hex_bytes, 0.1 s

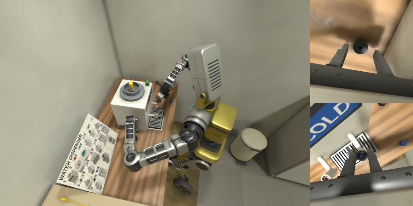R 22 875 780, -27 95 18, 55 0 84, 28. L -170 1020 546, 0 100 0, 19 0 98, 60. Base. Camera 1066, -1 76 65, 100 1 0

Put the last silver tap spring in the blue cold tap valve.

800800800800800800C17800800800800800800744800800800
